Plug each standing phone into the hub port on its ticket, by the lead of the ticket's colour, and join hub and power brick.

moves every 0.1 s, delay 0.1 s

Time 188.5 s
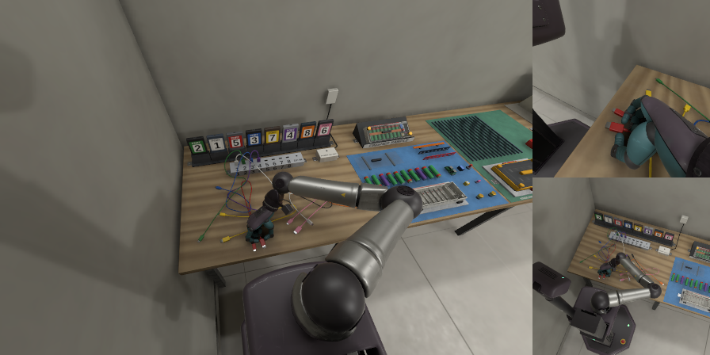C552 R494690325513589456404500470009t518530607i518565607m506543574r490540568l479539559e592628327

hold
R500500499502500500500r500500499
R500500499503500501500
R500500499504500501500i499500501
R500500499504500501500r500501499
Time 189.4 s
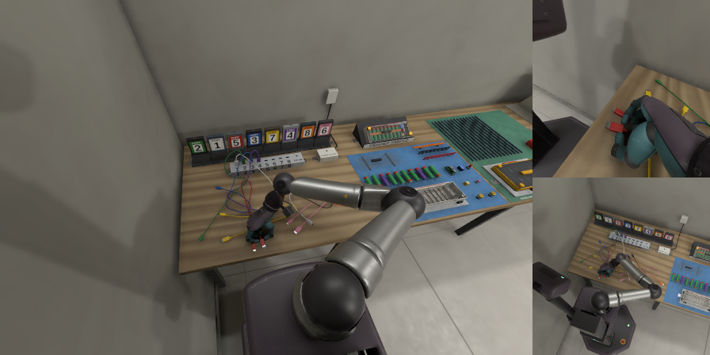C552 R494690325512591460404500470008t518531607i518564608m506543574r490540567l479539559e593628326

Rt500505500i501494500
hold
Ri501494499
R500501499t501503498i501494497r500500499
Rt501512493i502486492m500500497r500500497l500500498
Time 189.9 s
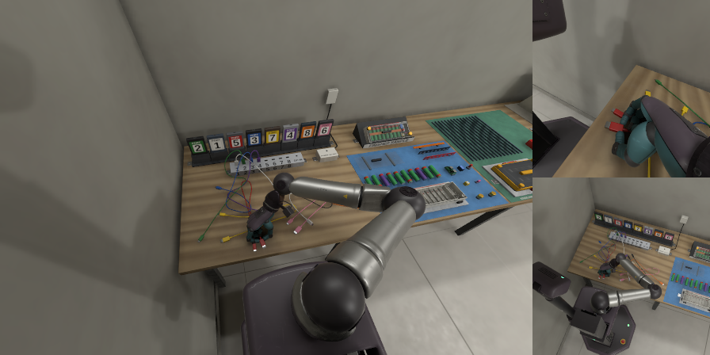C552 R493690325512591460404500471004t517533607i518561609m506543574r490540567l479539559e594628326

Rt502520487i504480486
Rt503522486i505478485m500500497r500500497l501500497
Rm500500497r500500497
Rm500500497r500500497l501501498
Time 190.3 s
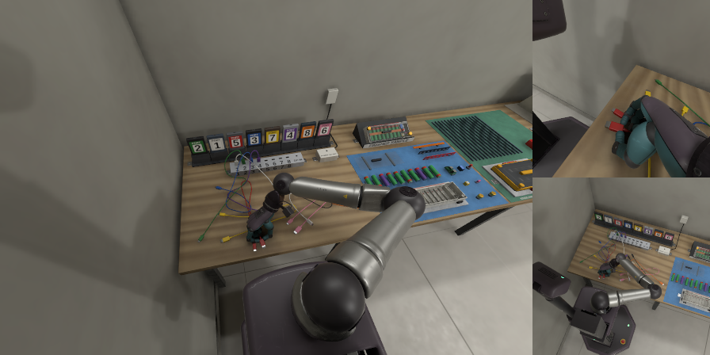C552 R493690325512591460404500470003t518534607i518560609m506543571r490540564l479539557e593628326

Rt502522485m500500497r500500497l500500498
Rm500500497r500500497l500500498
hold
Ri505477484m500500497r500501497l500501498
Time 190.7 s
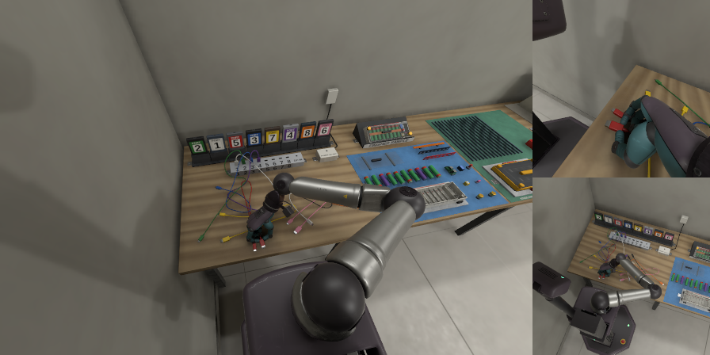C552 R493690325512591460404499471003t519534607i518560609m506543567r490540559l479540554e593628326

hold
hold
R500498499t502522485m500501498r500501499l500501499
R501496499
R501488500501500500500
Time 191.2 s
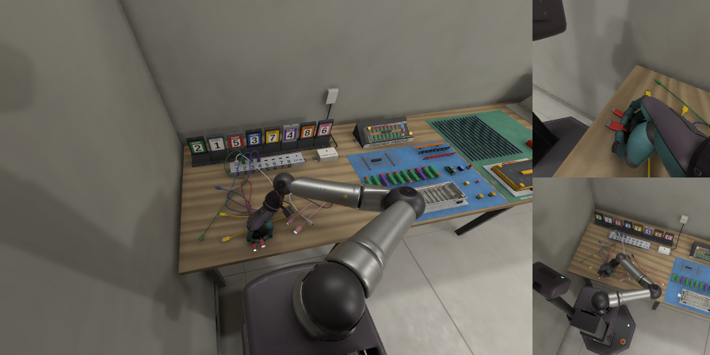C552 R493690325512591460404499471003t519534607i518560609m506544564r490541557l478541552e593628326

R501479501502500500500t501519488i504480487m500501499r500501499l500501499
R500465503503500501500t500515492i503484491m500501498r500501498l500501498
R500453506505500501500t500511494i502488493e505476498
R500441509507500502500r499501499e507470496
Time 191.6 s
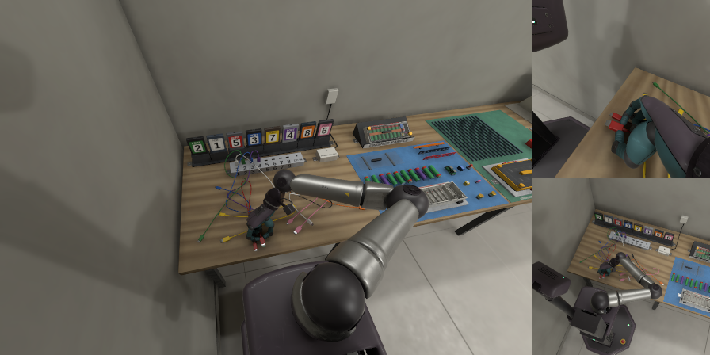C552 R494684325512592462404500471004t519534607i519560609m506545562r490542556l478542551e594624325

R501434511508500502500m500500501l500500501
R501429512510500503500t501512493i503486492e507465493
R501428514510500503500t500514492i503484491e504464494
R501427517511500503500t501517490i504483489l501499500e504467494
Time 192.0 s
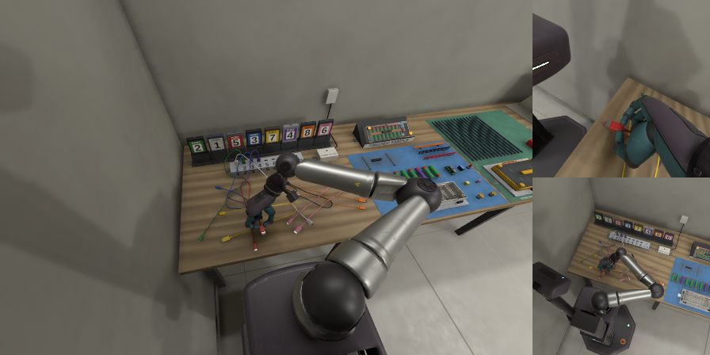C552 R494662330509595471404500471004t519534607i519560609m506545562r489543555l477543551e597611323

R502428519512500503500t501519489i502481488e501467495
R502429523513500504500t503521487i503479485
R502431525514500504500t503523485i505477483
R502433529515500505500
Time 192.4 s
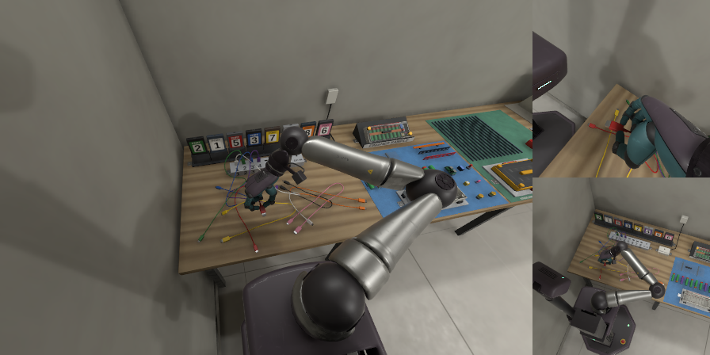C552 R494640337506599484404501471004t518534607i518560609m506545562r489543555l478542550e597601322

R502435532516501505500e496474497
R503439537517501505500
R503444542519501505500
R503453548521500506500
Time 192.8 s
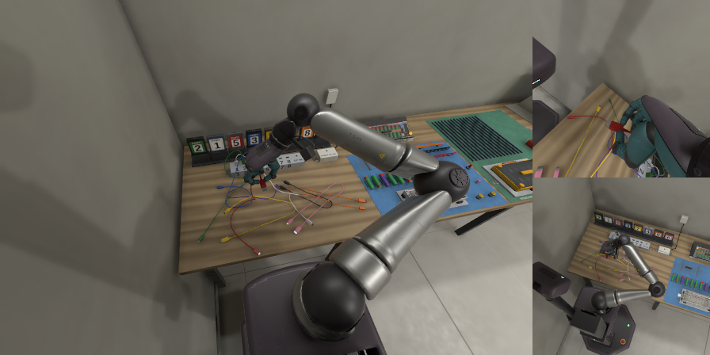C552 R495623347501600499404501472004t518534607i518560609m506545562r489543555l478542550e596595321

R503462552523500506500
R504474556524501506500
R504486558525501506500e499508504
R504500558525501506500
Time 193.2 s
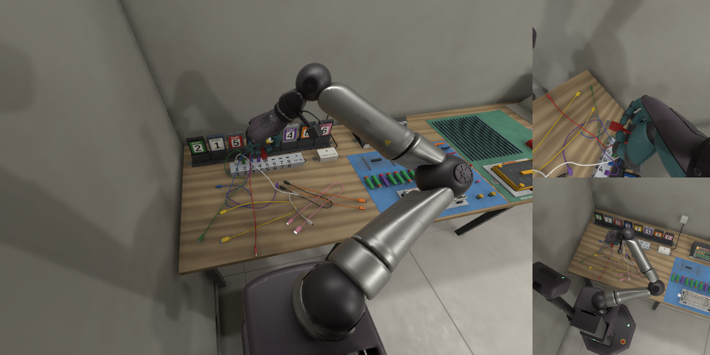C552 R496610363495597522404502472004t518534607i518560609m506545562r489543555l478542550e594591321

R504512558525501507500
R504525557525501507500
R504536555524501506500
R503545551524501506500
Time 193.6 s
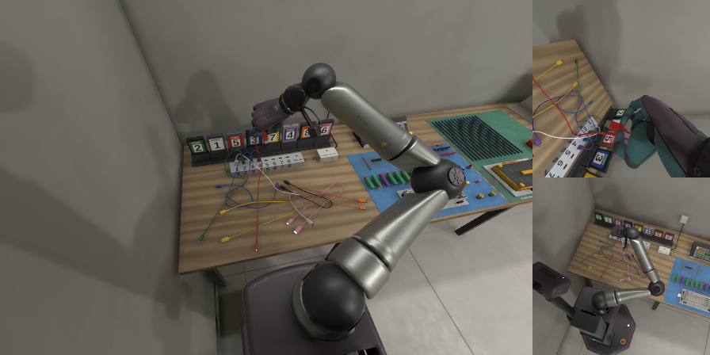C552 R497611383489588547403502474004t518534607i518560609m506545562r489543555l478542550e595597323

R502552547523501505500e506551500
R502559542522500505500
R501563538521500505500
R501566533520500505500
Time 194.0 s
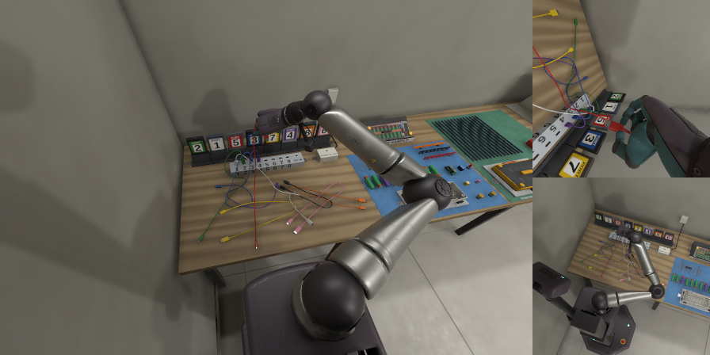C552 R498625400486573567403503476004t518534607i518560609m506545562r489543555l478542550e597612323

R500566529519501504500
R500564524517501504500
R499561520516501503500e494556488
R500557516514500503500
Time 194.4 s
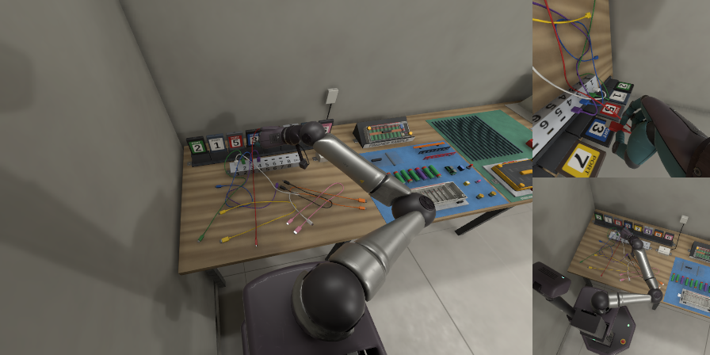C552 R499645411483557580403504477004t518534607i518560609m506545562r489543555l478542550e597630320

R500554513512500503500t503519488i504480486
R500547510511500503500t502515492i503484490m500500499r500501499l500501499e494535488
R499541508509501502500t501511494i502488493e496521492
R499531506507501501500r500501500e499509496
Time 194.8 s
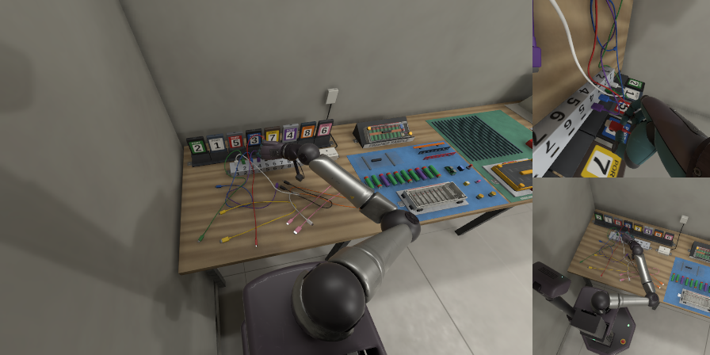C552 R499662416481545587403504477004t519534607i518560609m506545562r489543555l478542550e595645316

R500522504505500501500m500500501r500500501l501499501e499503499
R500512502e500501499
hold
Rt500512493i503487492
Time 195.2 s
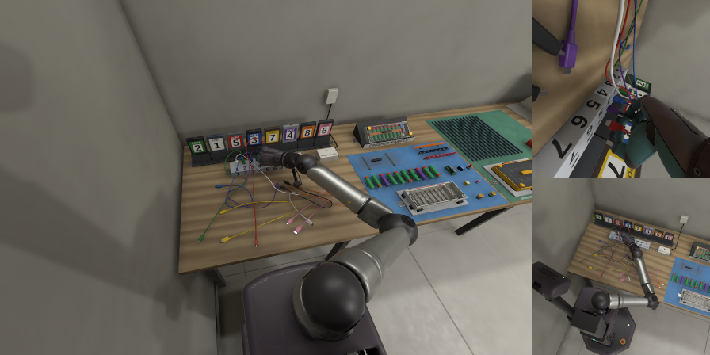C552 R499670418481539590403504478004t519534607i518560609m506545562r490543556l478542550e595648315

Rt500511494i502488493
Ri502488493
hold
R500499499
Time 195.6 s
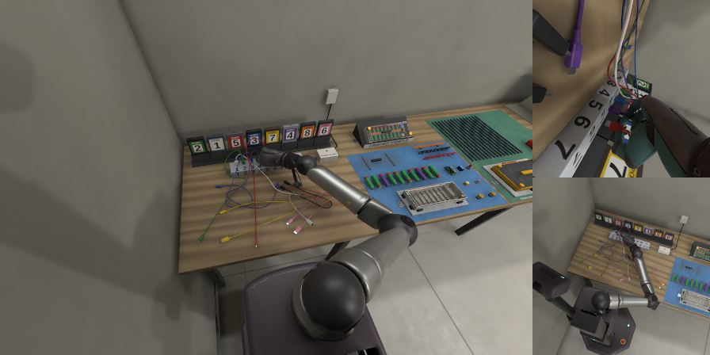C552 R499671418481539590403504478004t518534607i518560609m506545562r490543556l478542551e595648315

hold
hold
hold
hold
Re502491503
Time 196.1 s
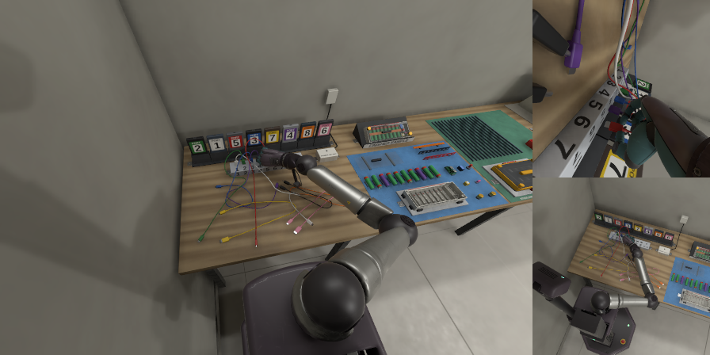C552 R499671418481539590403504478004t518534606i519560609m506545562r490543556l478542551e595648315

Re506477507
Re508465510
Re507457513
Re505456513
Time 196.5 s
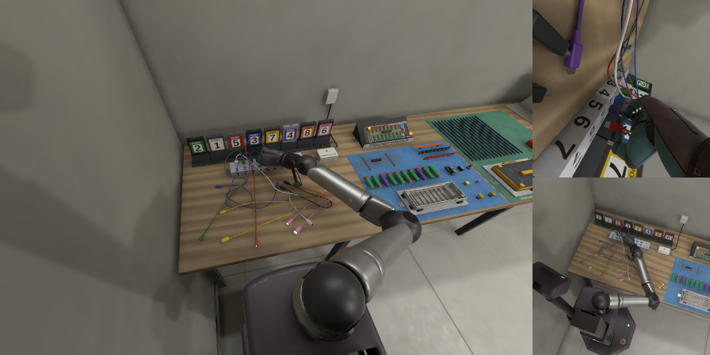C552 R499671418481539590403504478004t518534606i519560609m506545562r490543556l478542551e596643316

Re503462511
Re501468509
hold
R500500499500500502500e500499500
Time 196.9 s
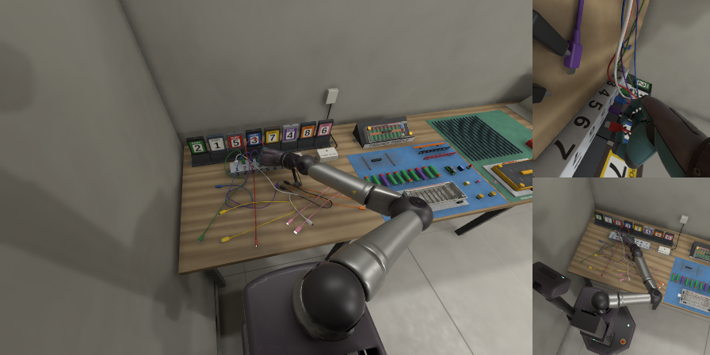C552 R498671418481539590403504478004t518534606i519560609m506545562r490543556l478542551e598630320

R501501499499499505500
R502502498498498508500
R503503498497498511500
R503504498498498510500
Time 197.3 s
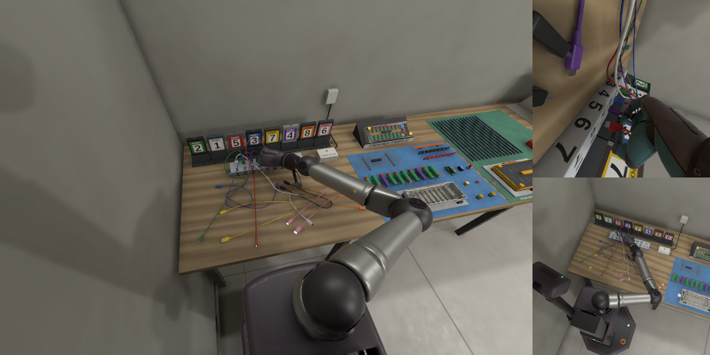C552 R499672418478539590403498477004t518534606i519560609m506545562r490543556l478542551e598639316

R502505498498499508500e494536487
R501505498e496519493
R500504499e499506498
Re499501501
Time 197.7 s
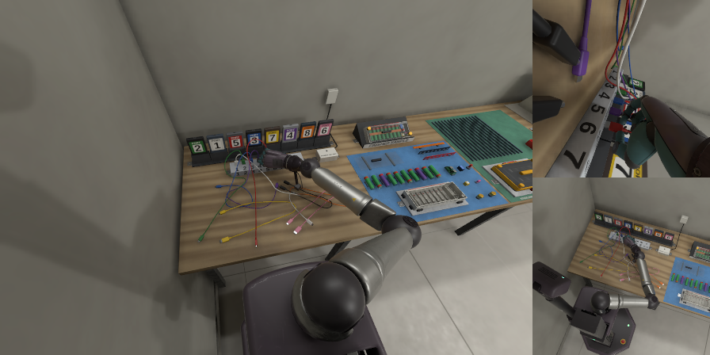C552 R499673418474538588404490476004t518534606i519560609m506545562r490543556l478542551e596648313

R500502499
Rt502513493i502486491
Rt502515492i502484490
Rt502517490i499482488
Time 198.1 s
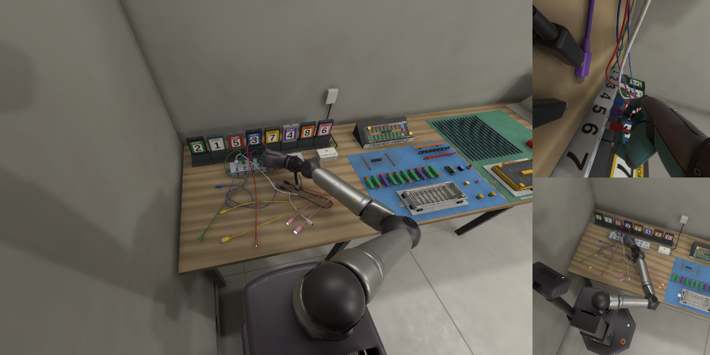C552 R499674418473538588404489476003t516534606i525559609m506545562r490543556l478542551e596647313

Rt505520488i498481487
Rt504517491i501483489
Rt504512493i502486492m500500499r500500499l500501499
Rt502511494i502488493l500501500
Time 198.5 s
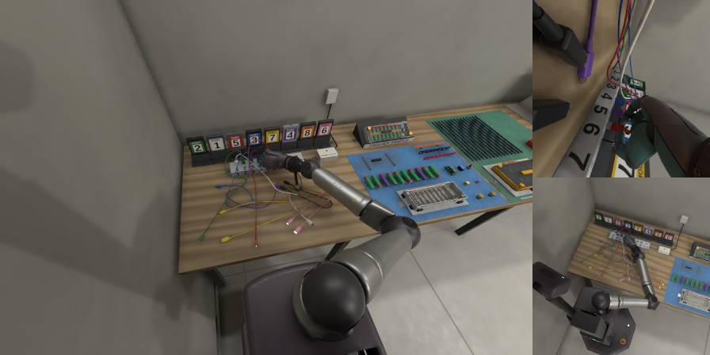C552 R499674418474539588404489476004t517534607i518560609m506545562r490543556l478542551e596648313

hold
Rm500500501
hold
hold
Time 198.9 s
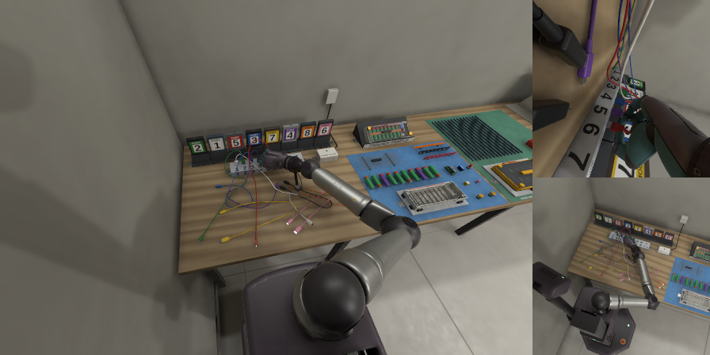C552 R499674418474539588404489476004t518533607i518560609m506545562r490543555l478543550e596648313

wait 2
R499500499
hold
R499501499
hold
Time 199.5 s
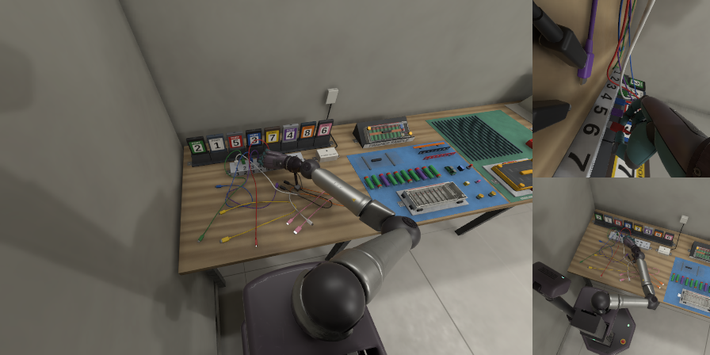C552 R499674418474538588404489476004t518533607i518560609m506545563r490543555l478543550e596648313

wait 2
R500501500e500499501
R500501501e500498502
R499501502t501513493i502487493r500500501l501499501e499498503
R498501503t501516492i503485492e498498504
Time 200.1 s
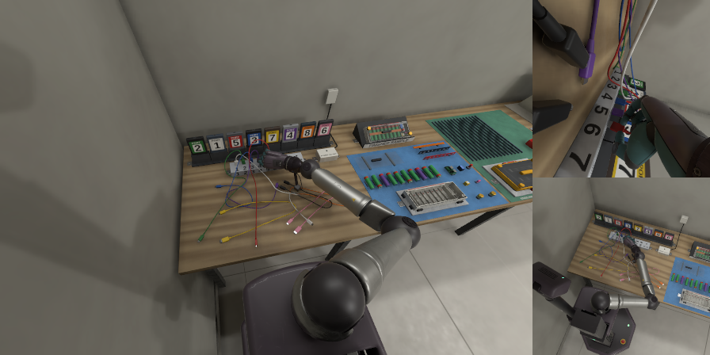C552 R499674418474538588404489476005t518533607i518560609m506545563r490543555l478543550e596648313

R497501503t502518490i504483490e497500504
R497501503t502520488i504481488e497500504
Rt503522486i505480486e498501502
R500501501t503524485i505478484
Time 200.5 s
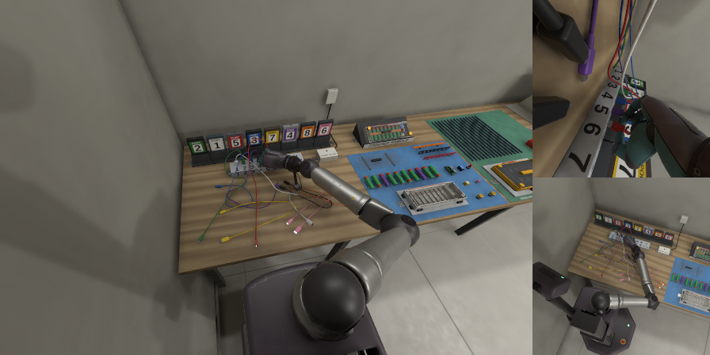C552 R498675419473539588404489476004t517533607i518560609m506545563r490543556l478542551e595647315

R502502499
hold
R502502498
hold
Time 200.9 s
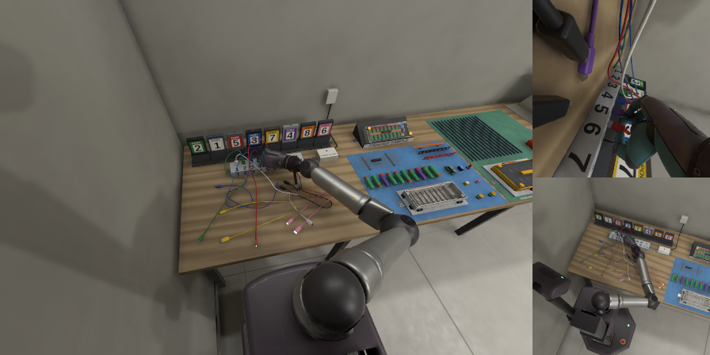C552 R499675419473538588404489476004t517533607i518560609m506545563r490543556l478542551e595647314

hold
hold
R500502501
R500502502
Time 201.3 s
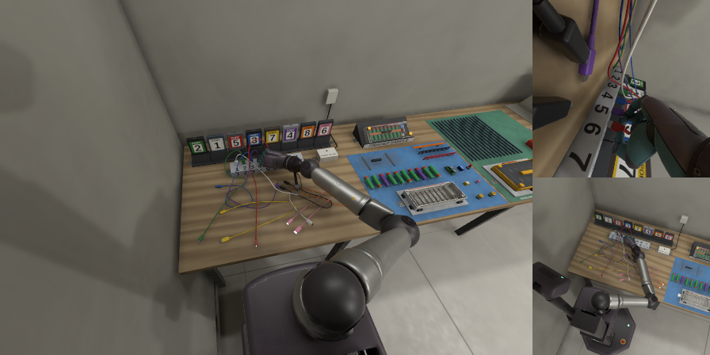C552 R499675419473538588404489476004t517534607i518560609m506545563r490543556l478542551e596647314

hold
R501501501
R503501499
R504501498
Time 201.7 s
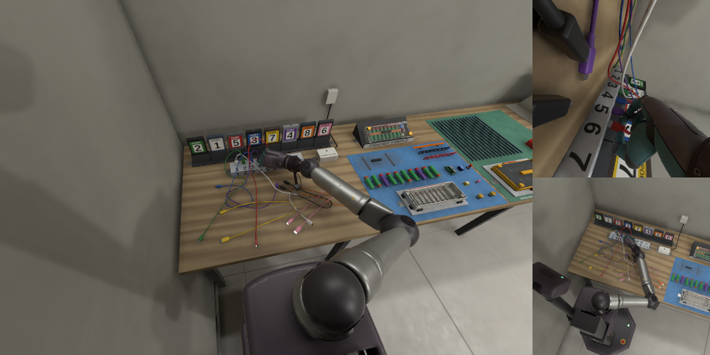C552 R499675419473538588404489476004t517534607i518560609m506545563r490543556l478542551e595647314

hold
R502502500
R500501501
R498501502
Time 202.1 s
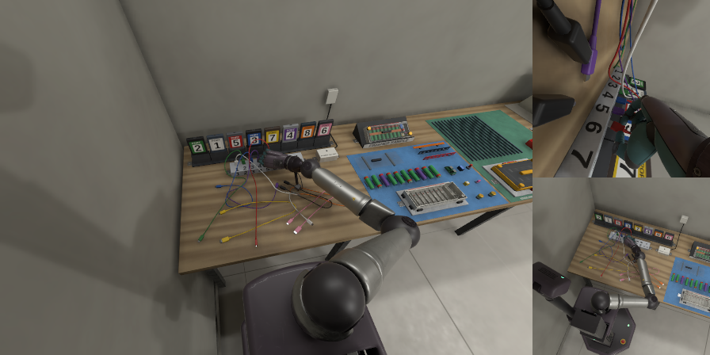C552 R500675419473539588404489476004t517534607i518560609m506545563r490543556l478542551e596648313

hold
hold
hold
hold
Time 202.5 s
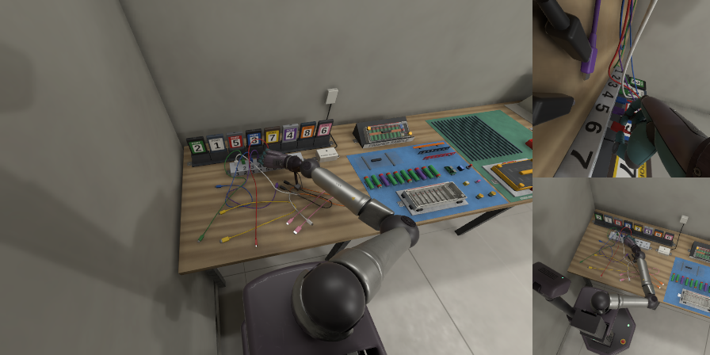C552 R499675419473539588404489476004t517533607i518560609m506545563r490543556l478542551e595648314

hold
hold
R500502500502498498500e499501501
R499502500503495497500e499500502
R499502499505492494500
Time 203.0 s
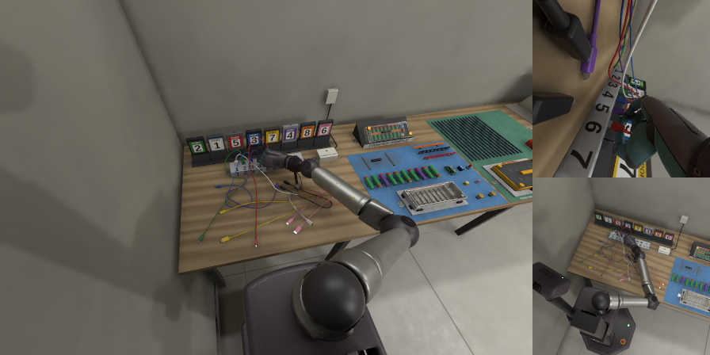C552 R499675419473538588404489475004t517533607i518560609m506545563r490543556l478542551e595648314

R499503499505490493500
R498503499504495493500
R499503499503501495500
R499502499502509497500
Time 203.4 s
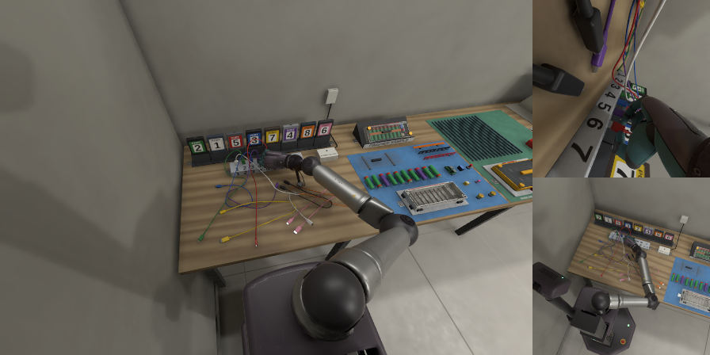C552 R499675419468536587406496467004t517534607i518560609m506545563r490543556l478542551e595647315

R499502499501513498500
R498502499501516499500
R498503500501515499500
R499503500501508500500
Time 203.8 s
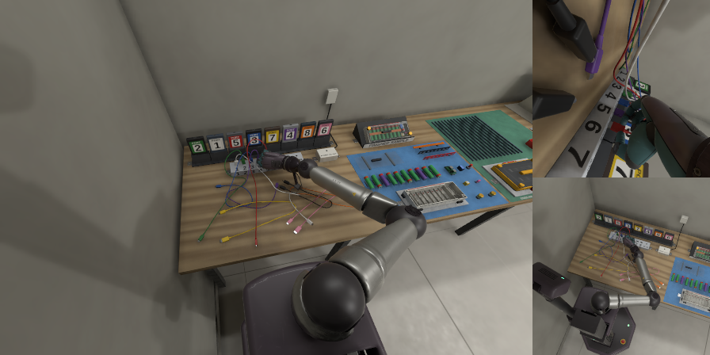C552 R498675418480536591402500479004t516533607i518560609m506545563r490543556l478542551e597632320

R501502502500501500500
R501502503500495500500
R502502503500492500500e497547484
hold
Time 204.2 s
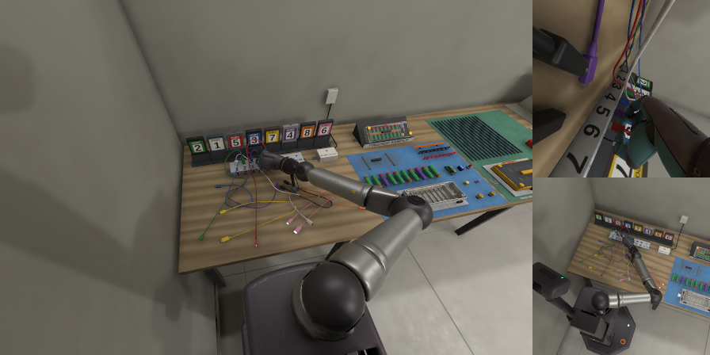C552 R498675418481536592402499480004t516534607i518560609m506545563r490543556l478542551e597636318

hold
hold
hold
hold
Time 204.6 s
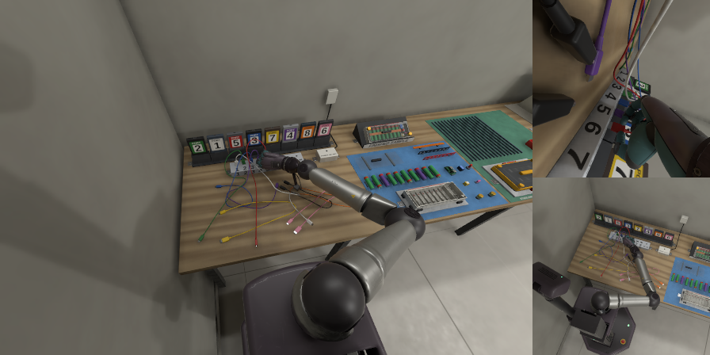C552 R498675418477535591403499476004t516534607i518560609m506545563r490543556l478542551e597641317

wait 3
Re500495503
R502503501500499500500
R502503502498497501500
R503504502497494503500
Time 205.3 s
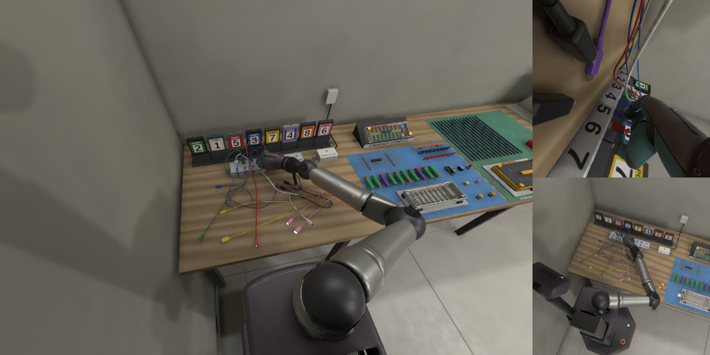C552 R498675418477535591403499475004t516534607i518560609m506545563r490543556l478542551e597640317

R503504502496493505500t506523484e494524494
R503504501496495505500e495519495
R501503500497502504500
R499503499498509502500
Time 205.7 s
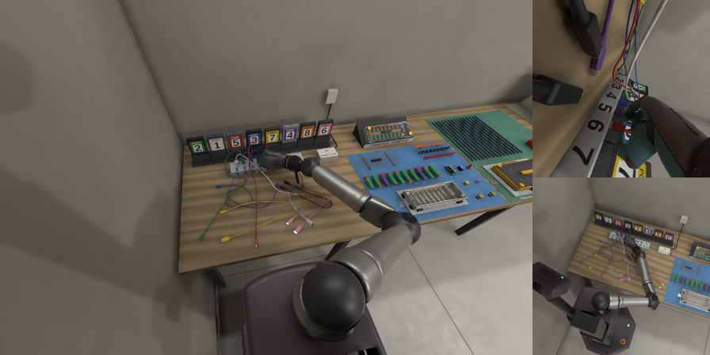C552 R499675419470538587405494470004t518534606i518560608m506545563r490543556l478542551e596646315

R499503499499513501500
R499503499500511500500
R499504500500504500500
R500504501500498500500
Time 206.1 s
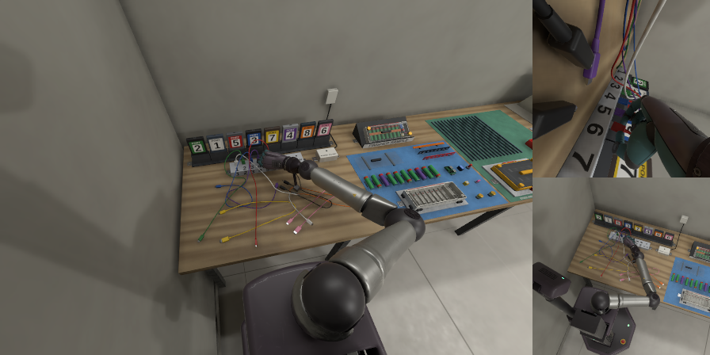C552 R499676419478538590402492480004t518533607i518559608m506545563r490543556l478542551e597640317

R500506501500496500500
R500506501500496500500
hold
hold
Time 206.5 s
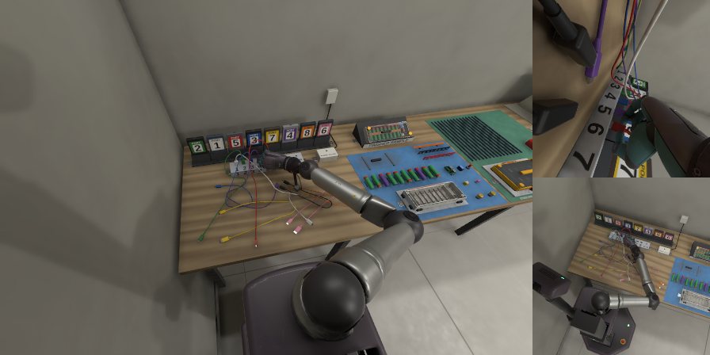C552 R499676419475538589403492476004t518534607i518559608m506545563r490543556l478542551e596644315

Ri505478486
R499506500
hold
hold
R498506500499501497500
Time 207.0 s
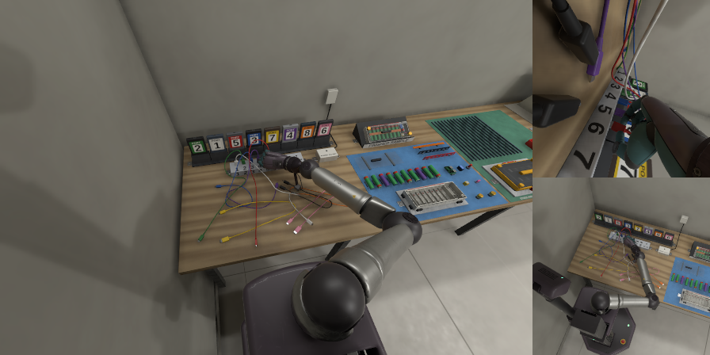C552 R499676419474538589404492475004t517534607i518560608m506545563r490543556l478542551e596645315

R498507500499501495500
R497507501499501493500
R497508501499500493500
R497509501499500494500
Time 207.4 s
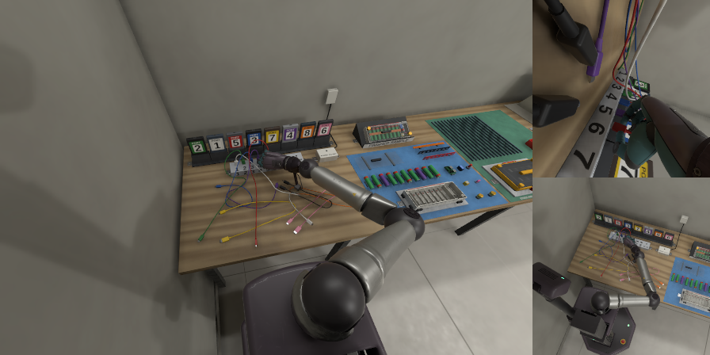C552 R499676419475539589403495475004t517534607i518560608m506545563r490543556l478542551e597640317

R498510501
R499510501499501498500
Rt504523485i505478484
hold
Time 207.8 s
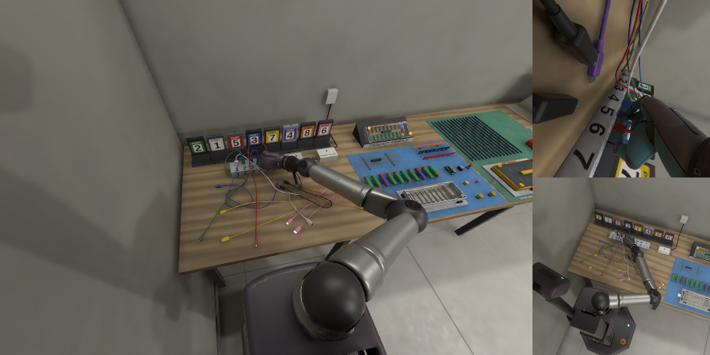C552 R498677419477541588403500475004t516534607i518560609m506545563r490543556l478542551e596635320

hold
hold
hold
R500506501
